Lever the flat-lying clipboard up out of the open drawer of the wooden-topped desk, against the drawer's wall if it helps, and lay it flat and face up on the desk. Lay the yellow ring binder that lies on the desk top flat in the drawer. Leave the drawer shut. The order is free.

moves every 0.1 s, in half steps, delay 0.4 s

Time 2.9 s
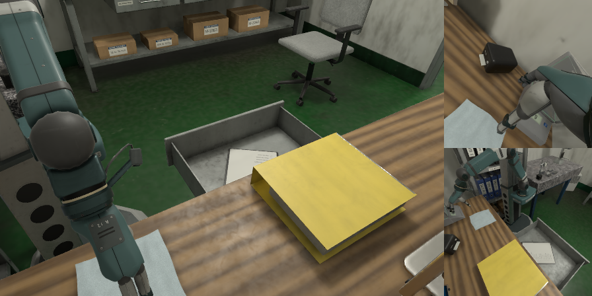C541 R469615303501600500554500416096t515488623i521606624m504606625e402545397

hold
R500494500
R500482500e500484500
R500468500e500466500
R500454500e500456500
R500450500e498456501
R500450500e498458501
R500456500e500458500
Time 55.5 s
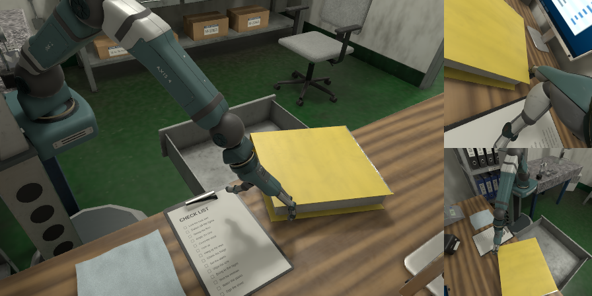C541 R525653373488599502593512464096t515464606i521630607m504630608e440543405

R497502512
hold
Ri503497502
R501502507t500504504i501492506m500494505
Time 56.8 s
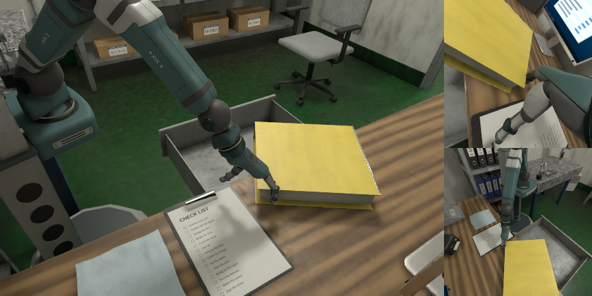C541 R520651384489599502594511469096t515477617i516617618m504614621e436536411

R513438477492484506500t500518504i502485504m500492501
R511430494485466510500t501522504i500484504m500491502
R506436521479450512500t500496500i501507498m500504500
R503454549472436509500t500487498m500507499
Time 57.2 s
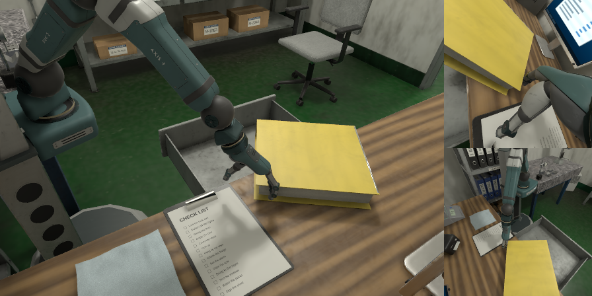C541 R521649385488599501595512470096t515483620i519609622m504609624e436536411

R497474568469428506500
R496486576469426506500
R496488579468426505500
R494486581468426505500
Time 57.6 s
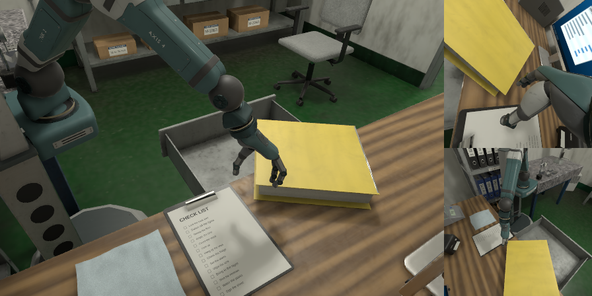C541 R523636384483598487598516491086t515498624i521596626m504603625e433532413

R493486579468428502500
R495488578467428500500
R494490576467428500500
R493494569466428501500
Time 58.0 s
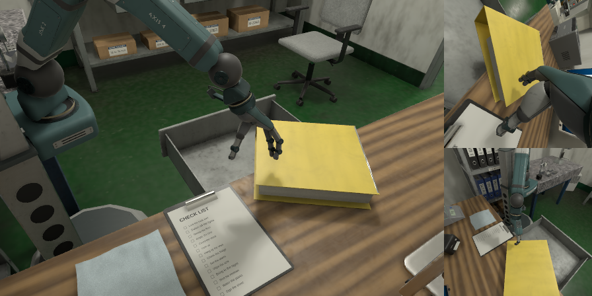C541 R523631399497589455586526544096t515485622i522608623m504609624e428527423

R491504560464428500500
R493518549463428498500
R491530537462430497500
R493540526461432495500
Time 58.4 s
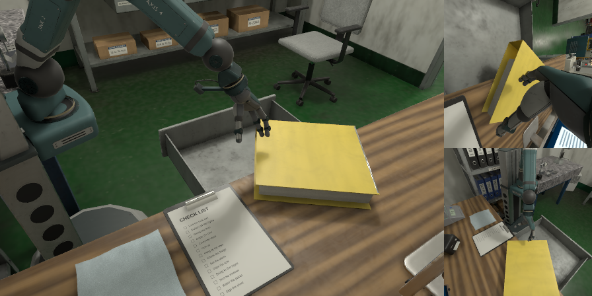C541 R522628413522577441557539572096t515484622i522608623m504609624e424524428

R493546521458432495500
R494548518458432495500
R494548518455432494500
R495548517455432494500
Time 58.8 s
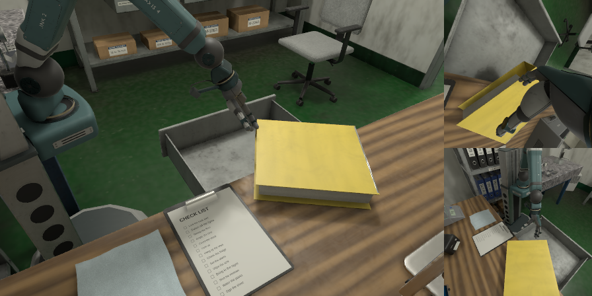C541 R522631424555560442516560578096t515484622i522608623m504609624e423524432

R498548514457436493500
R509550505459444489500
R520548497465456484500
R524540492476472486500
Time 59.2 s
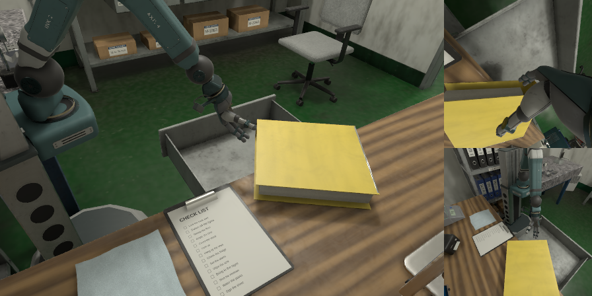C541 R521640428583541462484582555096t515484622i522608623m504609624e427526433

R523528490487486487500
R515512493495496491500
R505504496
R499500498500500500500
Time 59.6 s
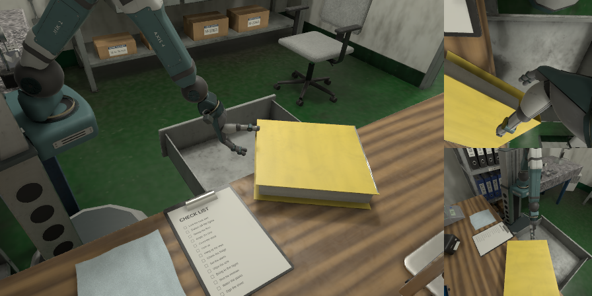C541 R524650431596526489476595519096t515484622i522608623m504609624e436533433

hold
R500500500t500506502i500495502m500495501
R506502498500500497500
R512502496501502494500m500496501
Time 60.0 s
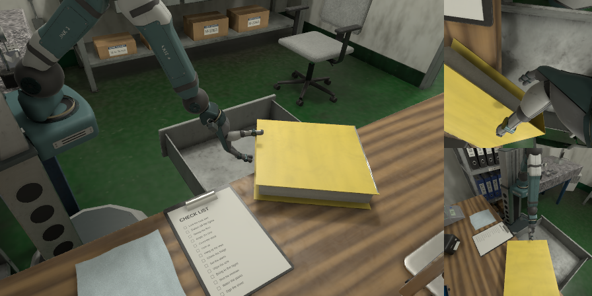C541 R527654430598519493481598512096t515484622i522609623m504609624e440537433

R519504492500502490500m500494501
R527504489500502484500i500492501m500494501
R531506488499502483500t500501500m500494500
R530506489500502484500t500508501i500494500m500495500
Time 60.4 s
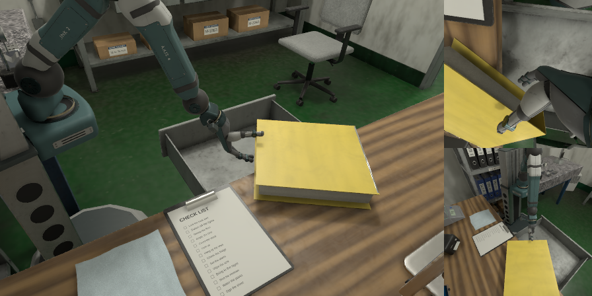C541 R528654429598518493483598511096t515489623i521604624m504605625e441537432

R521504491500502487500i500496500m500495500
R513502495501502492500t500507500i500495500m500495500
R508500497499500496500t500505500i500495500m500495500
Rt500505500i500495500m500495500
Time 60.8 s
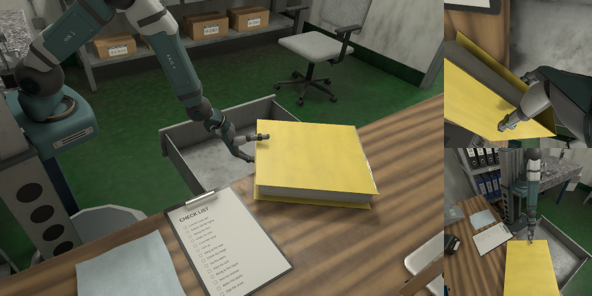C541 R534655427599508492493599512091t515491624i521596626m504598625e444541432

Rt500505500i500501500m500501500
Rt500505500i500501500m500501500
Rt500505500
R500500500t500505500
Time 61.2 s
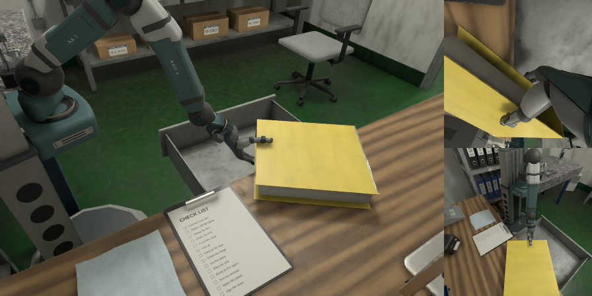C541 R536655426600503491498599512077t515500624i521591625m504593625e447545431

Rt500505500
Rt500505500i500495500m500498500
Rt501517499i499487501m500493500
Rt502528497i499481500m500489500
R500498500t502531496i499480500m500489500
R500490500501500504500t502532495i499479499m500488499
R500478500502500509500
R501462502501500514500
R501450502500500520500
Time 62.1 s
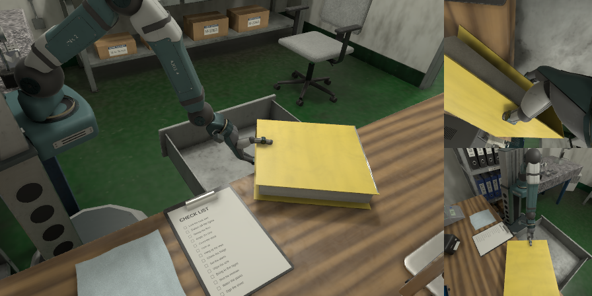C541 R537655426600502491499599511068t515508624i521590626m504592625e447545431

R498438501501500524500
R498430501501500527500
R498422501499500531500
R501418502500500533500
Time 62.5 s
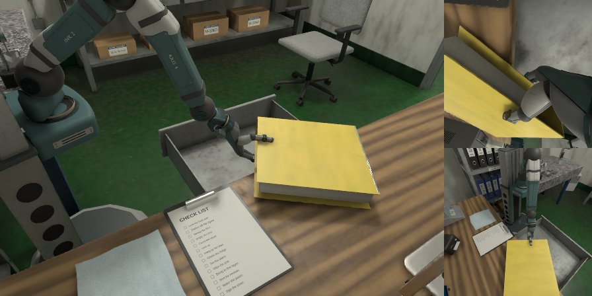C541 R537651426599508491493599512067t515509625i521590626m504593626e444541431

R503414500500500536500
R502412499501500537500
R502414499501500537500
R502416499501500537500
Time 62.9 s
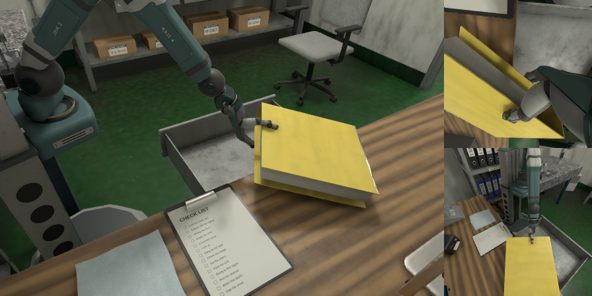C541 R537638426596527491474596512067t515509625i521590625m504593625e434531431

R502420499501500537500
R500424497500500536500
R502430496500500536500
R503434498500500536500
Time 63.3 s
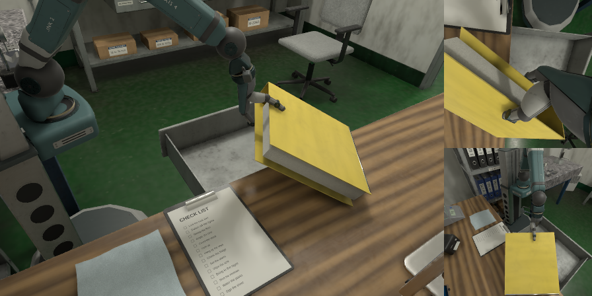C541 R537620426585551491450586512067t516509625i521590625m504592625e429527431

R497432502500498533500t499531494i500478499
R488430507499498528500
R473430514500498523500
R464434523500496516500
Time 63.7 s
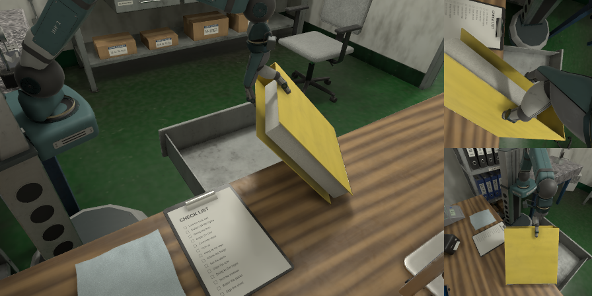C541 R537605426567573491428568512067t517509625i520590625m503592625e435532431

R460438536500494510500
R461446551499492506500
R469468567500488503500
R477486581500484500500
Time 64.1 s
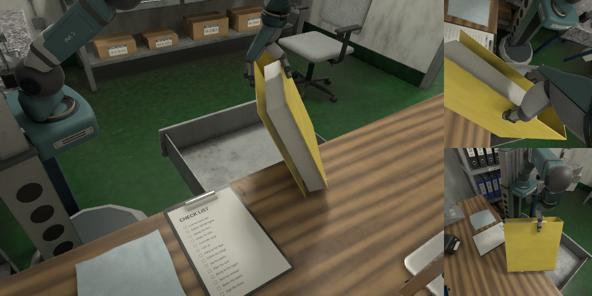C541 R533592427547588492413548511067t516509625i521591625m504593625e445542432

R483492589500482497500
R483492589502482496500
R482494588502482496500t499530495i500478499
R482494588500484497500
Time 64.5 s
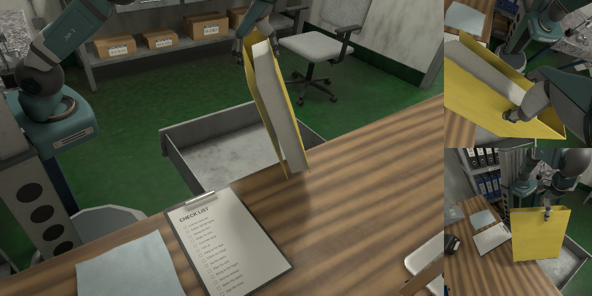C541 R525583437541591494409541505067t516509625i521590625m504593625e443540436

R484494586500484497500
R486494579500484497500
R487494558502488496500
R491492537502492496500
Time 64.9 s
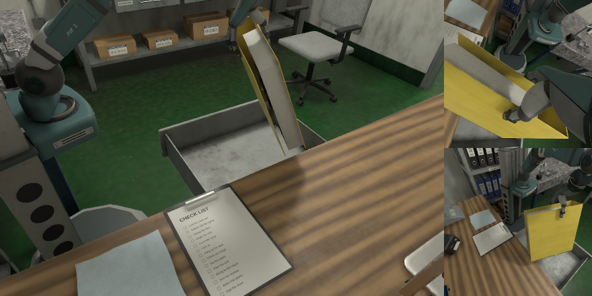C541 R522583456541591500409541492067t515509625i521590625m504593625e440538444

R495492517
R498494507t503531495
R498494501
hold
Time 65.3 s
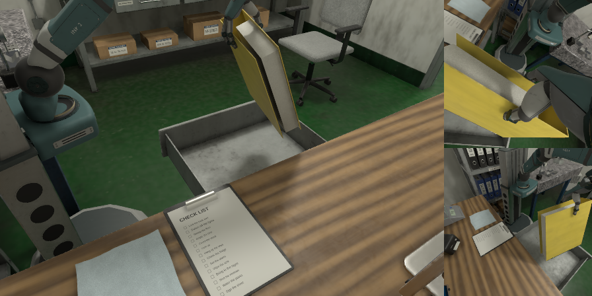C541 R519583472541591504410541482067t513509625i521590626m504593625e439539451

hold
R497494502501500494500
R500500503
R504510505
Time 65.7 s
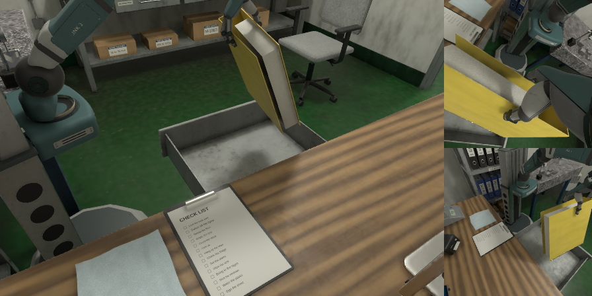C541 R519583475541591505411541481067t514509625i521590626m504593625e439539452

R512530509
R521552511
R524566514
R527572515501500494500
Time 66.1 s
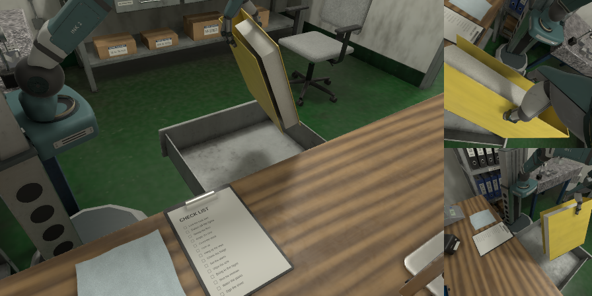C541 R519583475542591505411542481067t514509625i521590626m504593625e438539452

R524572514502500493500
R518570514501498492500
R515570513503498490500
R515570513503500490500
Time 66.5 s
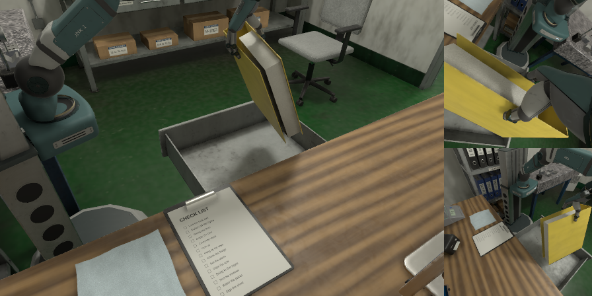C541 R523595476542591505411542481067t514509625i521590625m504593625e442543453

R511570511503500488500
R506568511505498486500t503531495
R497564505503498485500
R486562498505500483500
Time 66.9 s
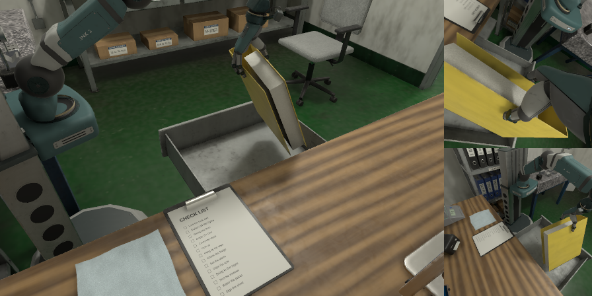C541 R528612479544589507413545481067t514509625i521590625m504593625e445548455

R477558493505500481500
R470554488507500479500
R463552486507500477500
R461554482509500473500
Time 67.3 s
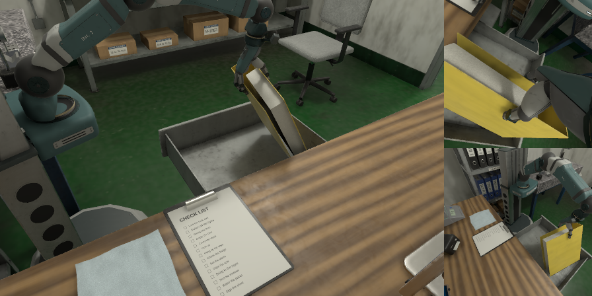C541 R530631481551585509417552482067t515509625i521591625m504593625e445548455

R457554480511502469500
R454556477511502466500
R456560479511500466500
R461562480511500466500
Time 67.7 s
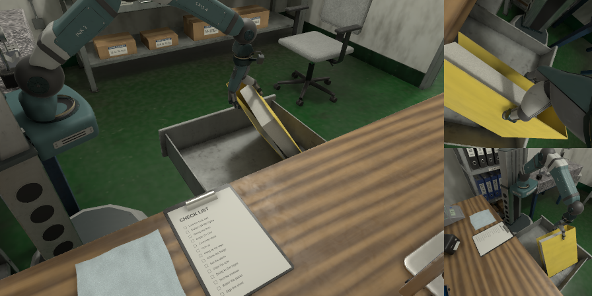C541 R525642479561579513423562484067t516509625i521591625m504593625e441542453

R468566482511500466500
R473568485510500467500
R476566488509502470500
R481562492509502473500
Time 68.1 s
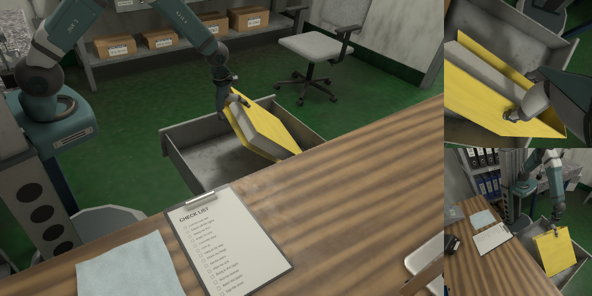C541 R515656475578560519441580491067t515509625i521591625m504593625e435536451

R488560494507500474500
R489556496507500477500
R490554497507500479500
R494550499506500482500
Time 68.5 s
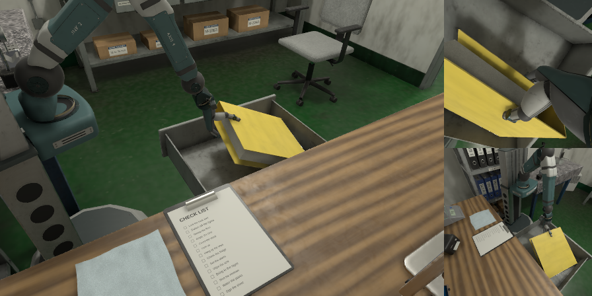C541 R510669472588542522458591497067t515509625i521591625m504593625e440540452

R498544501505500486500
R498534501504500489500
R498522501502500493500
R498510501
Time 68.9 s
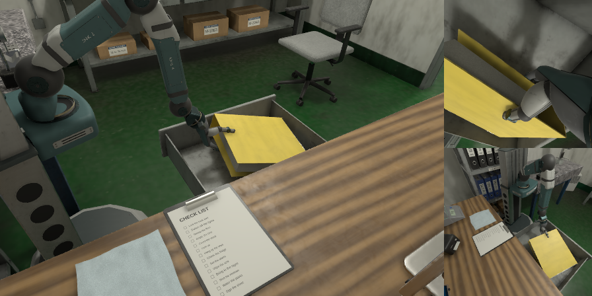C541 R508681471594525524474596503067t515509625i521591625m504593625e449553455

R500502503500500503500
hold
hold
R501498502498500507500t500516498i500489500m500494500
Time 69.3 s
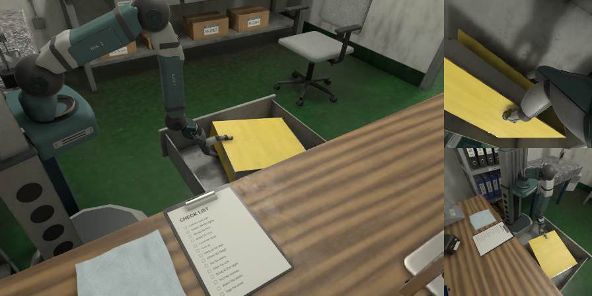C541 R507688471596515525483598506067t515509625i521591625m504593625e454564457

R504498502497500512500t500499500i500499500m500499500
R510496503493500521500t500498500i500502500m500502500
R515496503491500527500t500497500i500504500m500504500
R518494504489502531500t500487499i500509500m500511500
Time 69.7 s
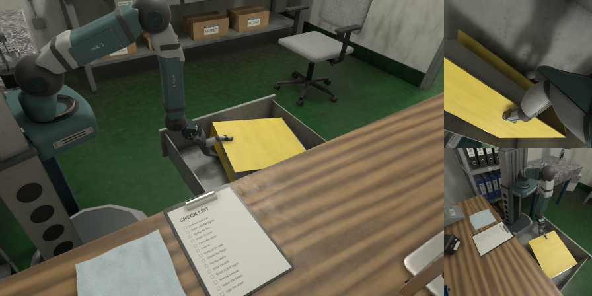C541 R507689471596515525483598506067t515509625i521591625m504593625e454564457

R518494504487502535500t501478496i499521494m500519495
R514498502487500538500t501477495i499520493m500514497
R507502499488500537500t500489497i499515493m500505499
R501504494487502535500t500499499
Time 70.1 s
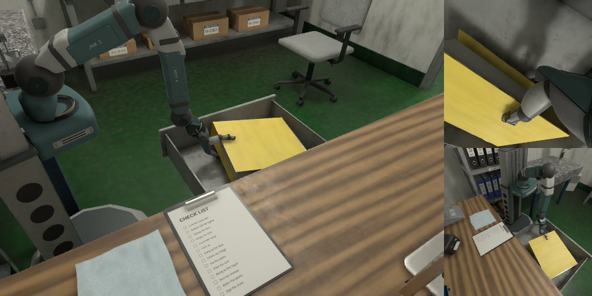C541 R509689471593527524472596502075t515504624i522595625m504595625e452560456

R495506491487502535500t500503501
R489508489489502534500i500499500m500498501
R479508486491502530500i500497501
R474504483491502527500i500494502m500496501
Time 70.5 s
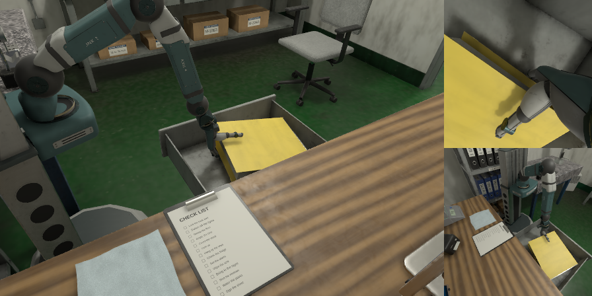C541 R511690471582554519446584494096t515482621i521619617m504611623e450556455

R476502483491502527500i501491505
R485504487493502521500i501492505m500499500
R491504492495502514500m500501500
R495502497i500497501
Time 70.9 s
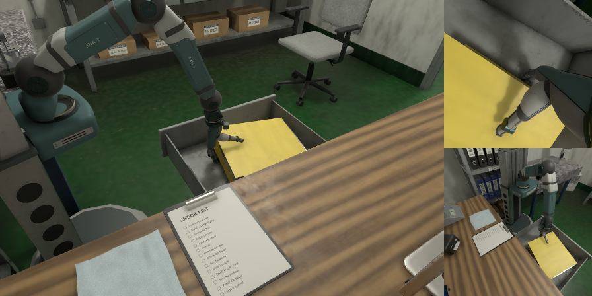C541 R508692469569571513430570489096t515484621i521619617m504612623e451557455

hold
hold
R498488501t500506502i500494502m500494501
R495472504t500512503i500490503m500488501
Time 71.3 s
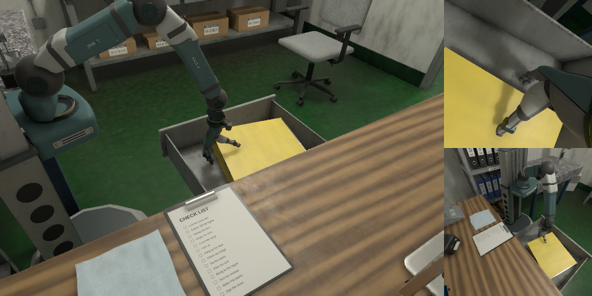C541 R504693466558581509420558487096t515485622i522610622m504609624e452559454

R491446507502502499500m500489501
R487424513500502497500i500491501m500487500
R482408516500504497500t500506500i500487500m500487500
R476404521502504496500t500512500i500488500m500488500
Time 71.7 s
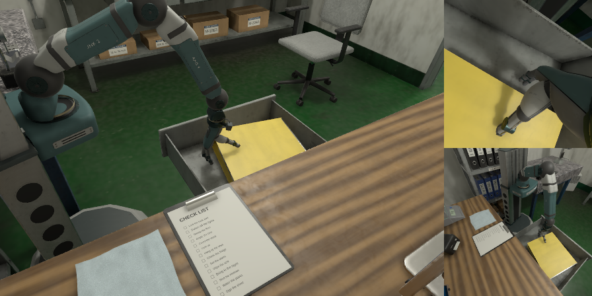C541 R504693465557582509419558487096t515486622i521607623m504608624e452558454

R462412532502506493500t500511500i500488500m500488501
R446430547504508492500t500511500i500488500m500488500
R433456560505510491500t500511500i500488500m500488500
R423480568507510489500t500510500i500488500m500488500
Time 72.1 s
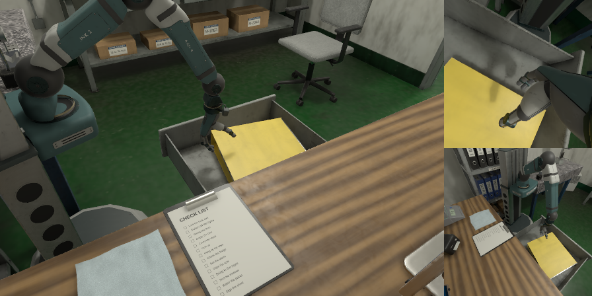C541 R501677468559581508420559489080t516497625i521593625m504591625e444546454

R419494571510510490500t500510500i500488500m500488500
R418500574511508491500t500510500i500495500m500495500
R418502574511508491500t500511500i500495500m500496500
R417506572512506493500t500502499
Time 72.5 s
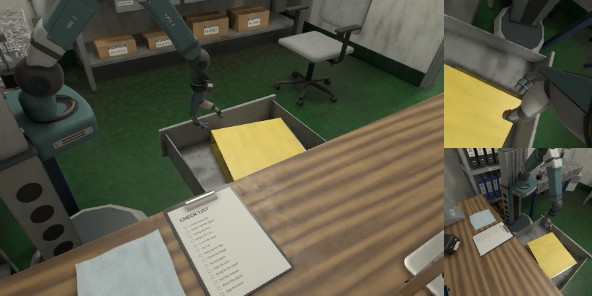C541 R490662477564577507424564495050t516511625i521577625m504576625e430533456

R420518570513506495500t500510498i499489498m500494499
R430538563515506496500t500504499i500497499m500498499
R455568540510506497500t501514497i500493498m500496498
R478590517507506499500t500499500i500502500m500501500
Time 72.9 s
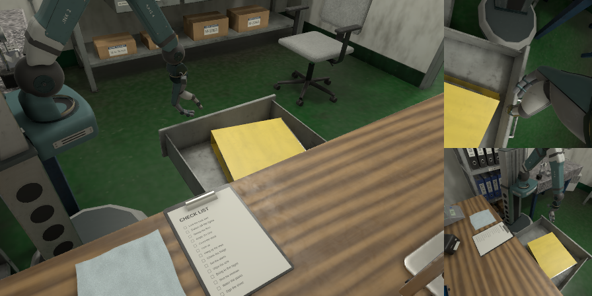C541 R473661492570571508428570506028t515524625i521568625m504566625e420529462

R494598502503506500500t500506498i500496499m500498499
R501594492502506499500t499495502i500505501m500503501
R513572472503512498500
R527546453505518496500
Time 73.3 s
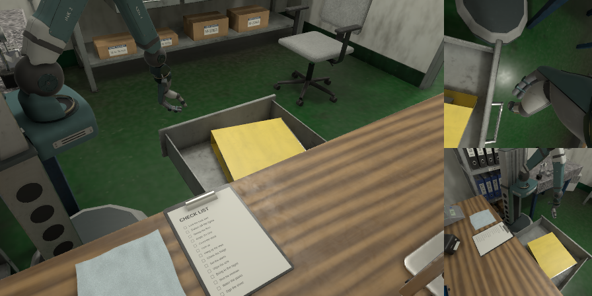C541 R460669504573568511431571516014t516532623i521560624m504562624e417532471

R538522438505524496500i500502501
R543506426506528495500
R548498419506532495500t507495502
R548498419506532495500t509493502
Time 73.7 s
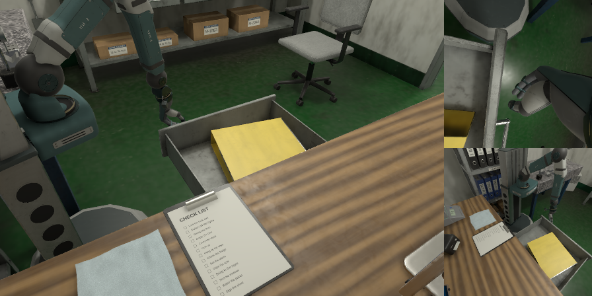C541 R461688501574567507433571522016t515531624i521562624m504563625e427546480

R548496419506532495500t511492502
R547496417506532495500t512490503
R549496416506532495500t513487503
R549496416505532493500t514486503
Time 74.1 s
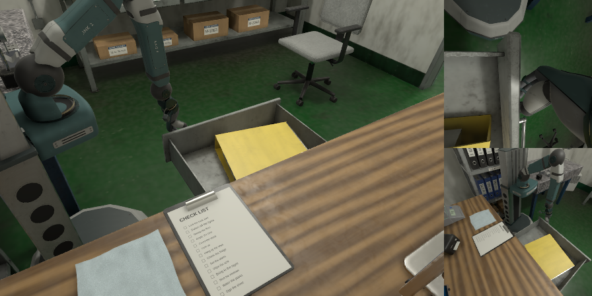C541 R471691485576564494443572539014t508535623i521565625m504564625e438548470

R550496415507532492500t513485503
R550496415505530491500t512484503
R550498415507530489500t510484503
R550498415507530487500t508483503
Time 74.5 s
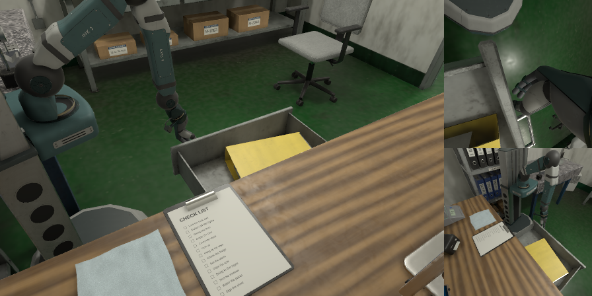C541 R480690470576562481454572552013t511536622i521565625m504564625e443548462

R552498414506528485500t507482503
R553498413506528485500t505481503
R553498413506528485500t504481503
R552498414503526485500t502480503
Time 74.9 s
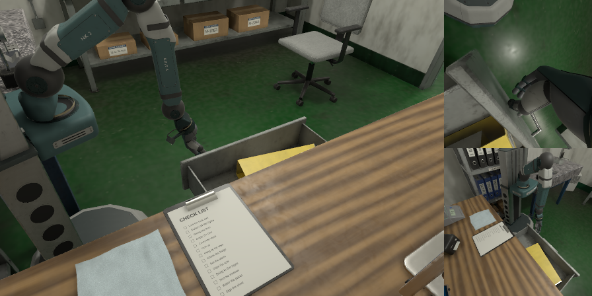C541 R490689453574558467472572563015t518534623i521565625m504564625e448549450

R552496414503524485500t501480503
R552496417503524485500t499480502
R546496426503520488500t498480502
R540496438501516492500t497482502
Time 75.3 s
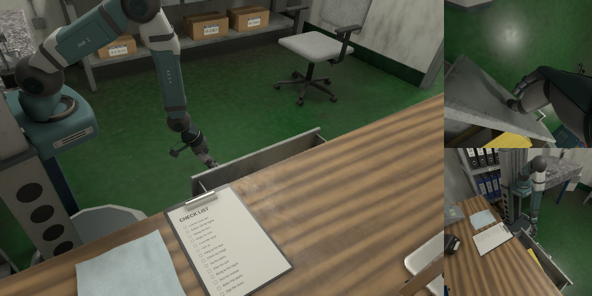C541 R502689433572551453496571571017t520532624i521565625m504564625e453553437

R530498451501510494500t496484501
R525498460499508496500t496486501
R522496470t496488501
R519496472499504498500t496489501
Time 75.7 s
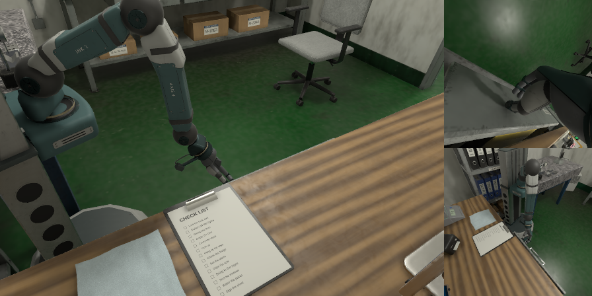C541 R510688419568547444512568572022t520527625i521565625m504564625e454556430

R517498476500504500500t495491501
R521498478500504500500t496492501
Rt498489501
hold
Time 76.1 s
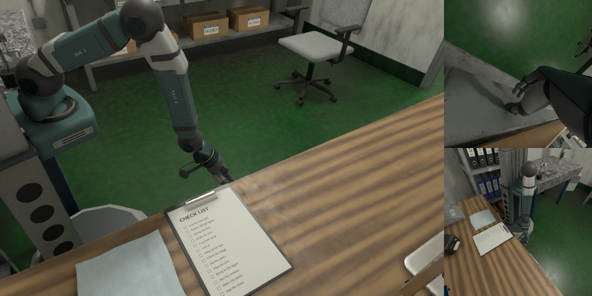C541 R516688410566545440519568571027t517522626i521565625m504564625e455558424

Rt497480503
Rt497477504
Rt496468503i500507500m500507500
R508496504500498500500t497452500i500519500m500515501
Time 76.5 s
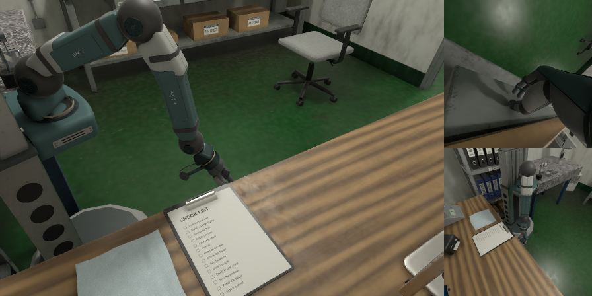C541 R516688407564545438520568571013t516536622i521565625m504564625e455558423

R499492511500496503500t497441496i500523500m500522501
R481480525501494507500t497439492m500517500
R467470536500492510500t498446490m500511500
R459470545501490512500t499461489
